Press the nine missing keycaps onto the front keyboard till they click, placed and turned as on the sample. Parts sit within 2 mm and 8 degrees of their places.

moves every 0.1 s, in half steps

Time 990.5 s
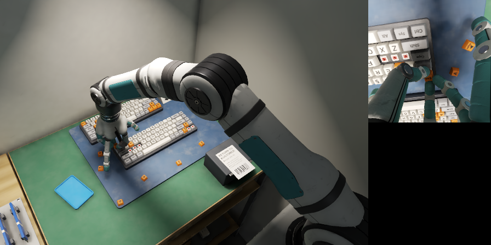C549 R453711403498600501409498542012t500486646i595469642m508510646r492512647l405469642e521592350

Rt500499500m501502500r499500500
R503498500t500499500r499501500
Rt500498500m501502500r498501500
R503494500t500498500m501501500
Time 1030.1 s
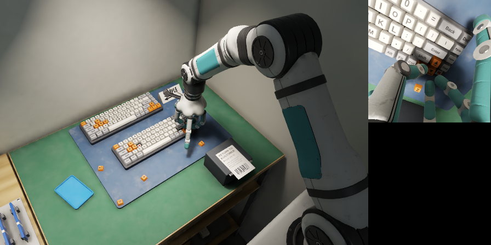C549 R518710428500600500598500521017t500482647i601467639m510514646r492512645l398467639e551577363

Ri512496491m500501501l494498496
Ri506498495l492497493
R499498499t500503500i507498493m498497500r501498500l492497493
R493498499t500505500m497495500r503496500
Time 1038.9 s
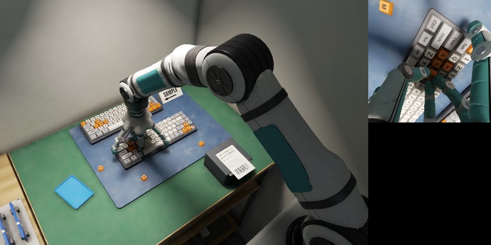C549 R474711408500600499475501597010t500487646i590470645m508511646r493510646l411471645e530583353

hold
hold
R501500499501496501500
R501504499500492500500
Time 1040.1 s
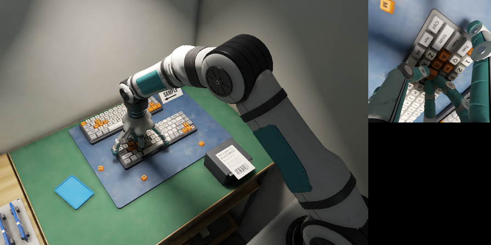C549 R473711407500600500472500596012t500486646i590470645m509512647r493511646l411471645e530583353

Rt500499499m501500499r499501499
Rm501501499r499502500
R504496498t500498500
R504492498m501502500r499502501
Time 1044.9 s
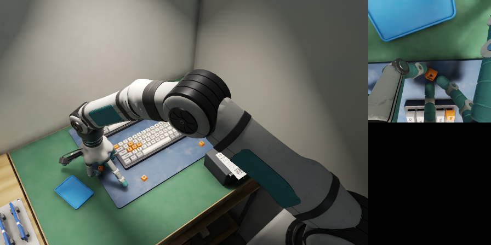C549 R443719384500600500532500595026t500479646i613463629m512517646r488517646l391465633e514596342

hold
Rt500501500m499499500r501499500
Rt500505500m497496500r503496500
Rt500508500r505493500
Rt500504500m497495500r503496500
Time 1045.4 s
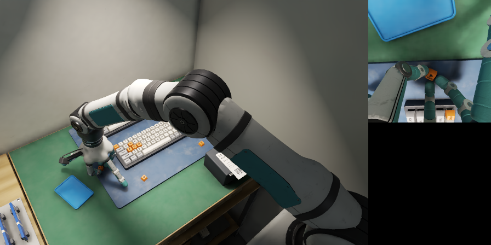C549 R443719384500600500532500595017t500485646i613463629m510515647r491513647l391465633e514596342

Rt500505500m497495500r503496500
Rt500504500m497495500r502496500
Rt500502499i499500501m499498498r501498499
Rt500504497i496501504m497495496r503496497l498499498
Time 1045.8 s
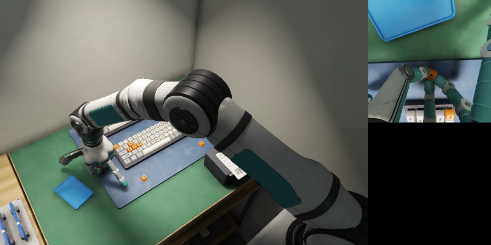C549 R443719384500600500532500595012t500487647i613463629m509513647r492510647l392465633e514596342

Rt500506496i494502505m496494496l502500501
Rt500505497i494502505m497496497r502498498l504501503
Rt500504498i494502505m497496498r501499499l504501503
Ri494502505
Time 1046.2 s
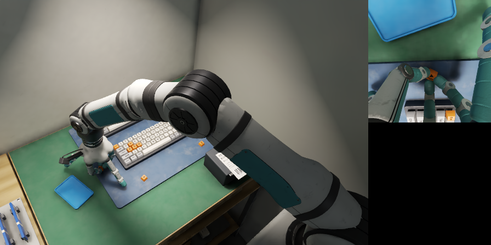C549 R443719384500600500532500595010t500488646i606465635m508512646r493510646l399467639e514596342

Ri494502505m498496498
hold
R503496500i498501501
R503480500
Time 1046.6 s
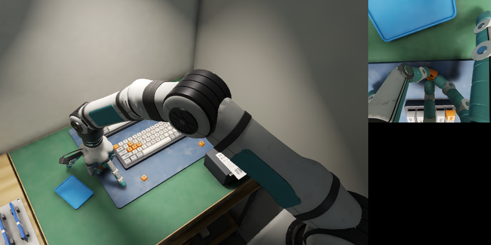C549 R443719384500600500532500595010t500488646i601467639m509512646r493510646l400467640e514596342

R506458502
R522436511500506500500i498501501
R544428526500514500500i496501502
R575450545500526500500
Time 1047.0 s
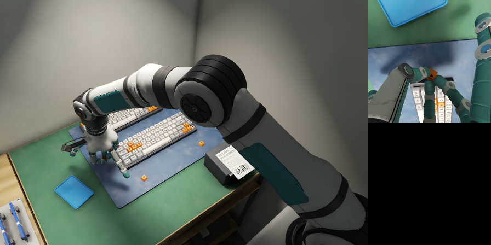C549 R449706388500600500539500592010t500488646i598468640m509512646r493510646l400467640e519587342

R600482562500536500500
R612498570500542500500
R612500570500542500500
R613498568500540500500
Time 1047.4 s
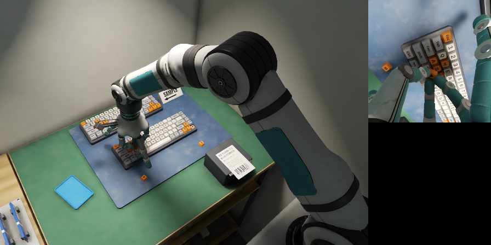C549 R473706402500600500565500576010t500488646i597468641m509512646r493510646l400467640e530579348

R613500568500540500500
R613500568500540500500r502500499
R612500570500540500500
R612498567500542497500
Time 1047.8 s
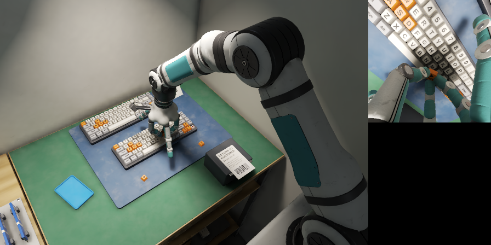C549 R497706416499600500584501554011t500488646i597468641m509512646r493510646l400467640e541575355

R612500567500540497500
R607502566500538500500
R597504559500536500500
R568516541501526499500
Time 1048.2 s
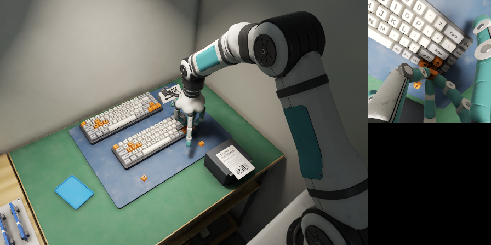C549 R518707429499600499596501528011t500488646i597468641m509512647r493511646l400467640e552575361

R538526523501514499500
R516520509
hold
hold
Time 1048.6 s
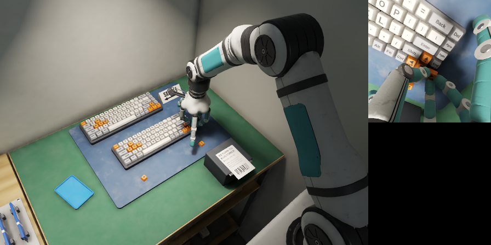C549 R522711431500600500597500525011t500488646i597468641m509512647r493511646l400467640e553578364

hold
hold
Rm497496498r501499500
R500498497
hold
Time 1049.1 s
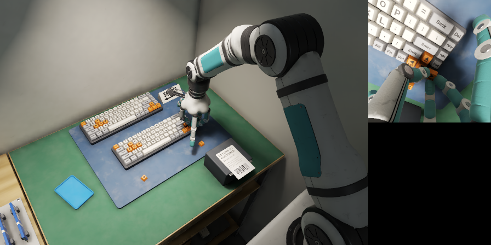C549 R521711431500600500597500525011t500488646i597468641m509512647r493511646l400467640e553578364

hold
hold
R500502497500502500500
R501506496500504500500
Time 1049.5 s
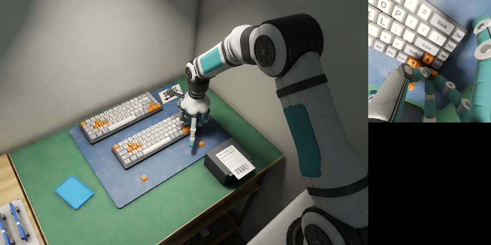C549 R521711431500600500597500524011t500488646i597468641m509512647r493511646l400467640e553578364

hold
hold
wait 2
R501498501
hold
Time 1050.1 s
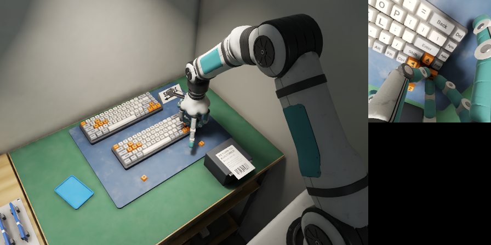C549 R521712431500600500597500523011t500488646i597468641m509512647r493511646l400467640e553578364

R503498500500502500500
hold
hold
R500498497
hold
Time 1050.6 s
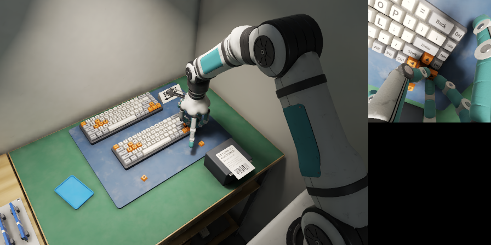C549 R521712431500600500597500522011t500488646i597468641m509512647r493511646l400467640e553578365

hold
Rm496495497
hold
hold
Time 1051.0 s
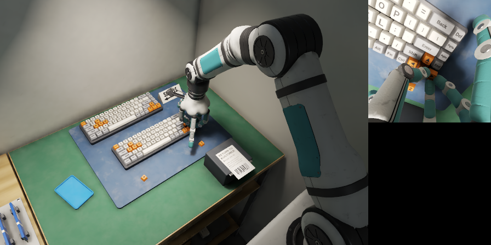C549 R521712431500600500597500522011t500488646i597468641m508512647r493511646l400467640e553578364

Rt500502499m498497498r501499499l498500499
Rt500501500m501500500r501500500l499500500
Rt500499500r500501500
Rm501501500r499501500
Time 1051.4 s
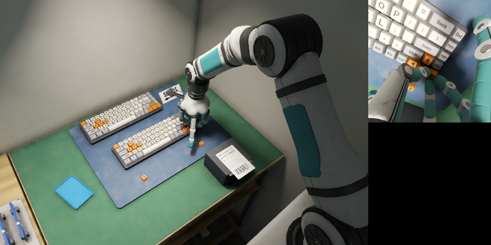C549 R521712431500600500597500522012t500487646i597468641m509513647r493511646l400467640e553578364

Rt500499500r499501500
Rt500498500m501501500r499502500
Rm501501500r499502500
Ri501500499r499502500
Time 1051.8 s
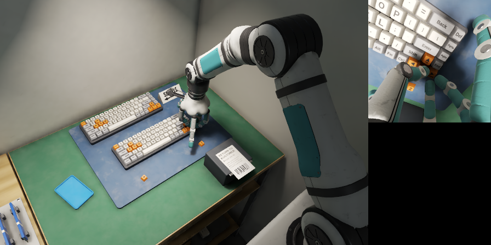C549 R521712431500600500597500522015t500485646i597468641m510514647r492512646l401468640e553578364

Rt500498500i508498495r499501500l494498495
Ri512496492r499501500l495498496
Ri512496492l490497492
Ri509497493l491497493
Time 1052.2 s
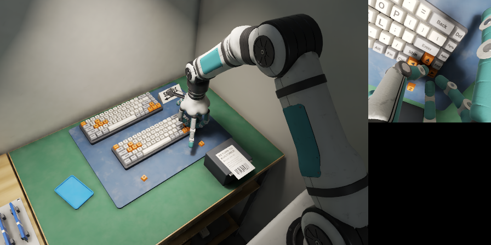C549 R521712431500600500597500522018t500483646i607465634m510515647r491514646l399467639e553578364

Rm500499500
Rl496499497
R501494499i501500498l496499496
R501490499t500499501l496499496
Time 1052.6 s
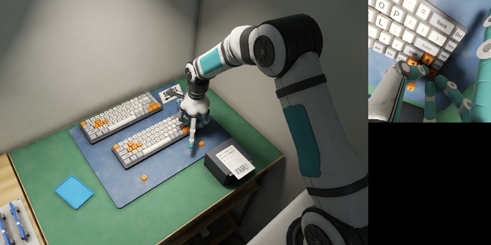C549 R521711431500600500597500522018t500483646i612464630m510514647r491514646l391465633e553578364

R501490499i501500499
R501494499500502500500i504499496l497499497
Ri504499496
hold
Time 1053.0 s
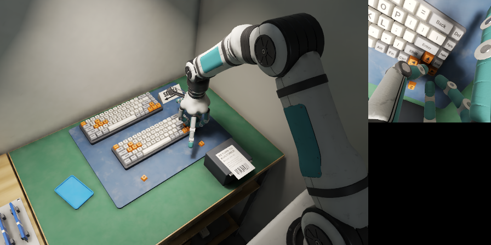C549 R521710431500600500598500522019t500482647i610465632m510514647r491514646l387464629e553577364

Ri502499498
R500498500t500504500m497497500r501498501
R495498503t500506500i503499497m496495500r502496501
R493500505r502496500
Rt500506499m496495499r503495499
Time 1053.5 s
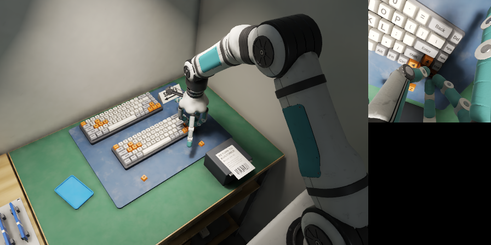C549 R520710432500600500598500522009t500488647i611464631m507510647r492511647l387464629e553578364

R501500499t500506499m496495499r504495499
R501500499t500505500m496494501
R501506499t500505500m495494502r504496500
R501512499t500504500r505495502
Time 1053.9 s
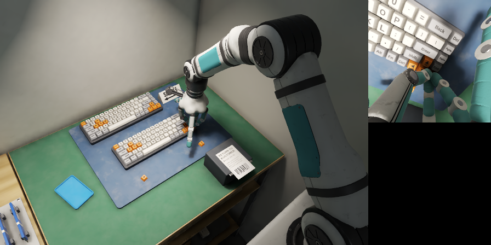C549 R520711432500600500598500522000t500493647i610464631m505505650r492507648l387464629e552578365

R503524497t500504498i502499498m495495498r505495499l500500501
R503538497t500505497i499500500m495495497r506496496l504501503
R500546497t500506497i498500501l506502505
Ri498501502l505501504
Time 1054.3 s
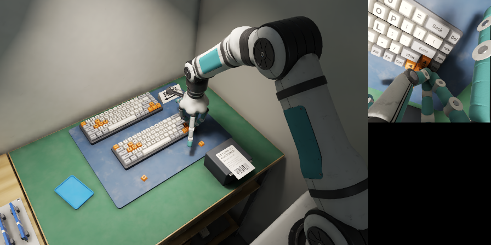C549 R520711432500600501598499521000t500491648i607465635m503502649r491504648l394466635e552579365

Ri499500500r506499497l501500501
Rt500506496i501500499m498499499
hold
R500528492t500498500m503506503r500503501
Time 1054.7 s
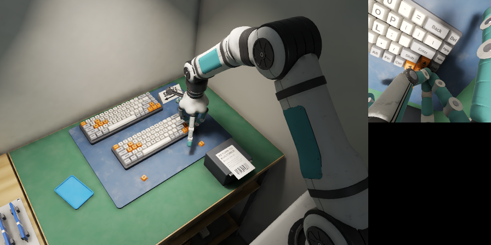C549 R520711433501600502598499521000t500491648i607465634m502502649r490504648l393465635e552579365

R500502492t500465507i503499498m522532509r481529507l497499497
R501462487t500432504i505498495m543561504r463554504l496499496
R504412480t500428500i505498495m548568498r462558500
R510382458t500447492
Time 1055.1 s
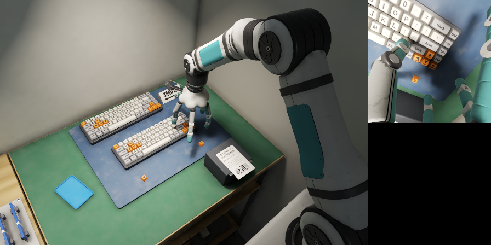C549 R520699429500600500598500522128t500424653i611464630m541557655r457554654l393465635e554573361

R520386427t500475492r484527492
R522404409m508510494r492513494
R517420408
R515440423m502502498
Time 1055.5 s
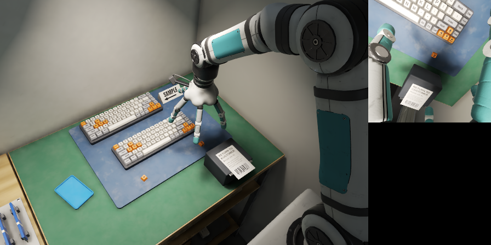C549 R523680411500600501598500522158t500409647i612463629m553573647r447572647l393465635e561557342

R512460447t500501500
R508478470r501501500
hold
hold
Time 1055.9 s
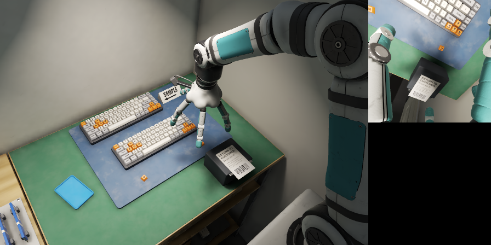C549 R524676406500600500598500522158t500410647i612463629m553573647r447573647l393465635e564552334

hold
hold
hold
R504498498
hold
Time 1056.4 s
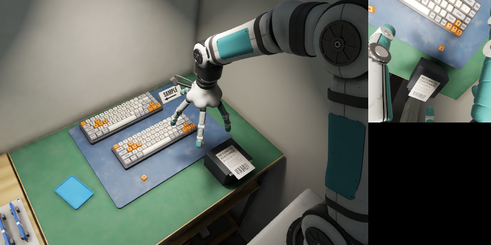C549 R524676406500600500598500522158t500410647i612463629m553573647r447573647l393465635e564552334

hold
hold
hold
hold
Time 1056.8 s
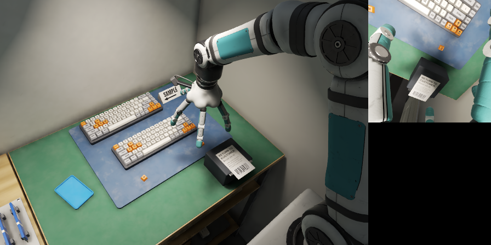C549 R524676406500600500598500522158t500410647i612463629m553573647r447573647l393465635e565552334

hold
hold
hold
hold
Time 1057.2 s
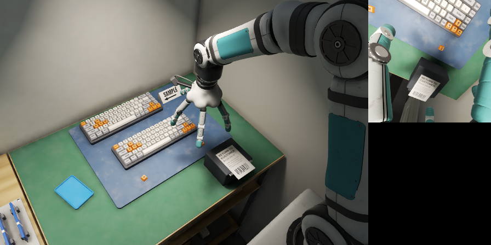C549 R524676406500600500598500522158t500410647i612463629m553573647r447573647l393465635e565552334

done
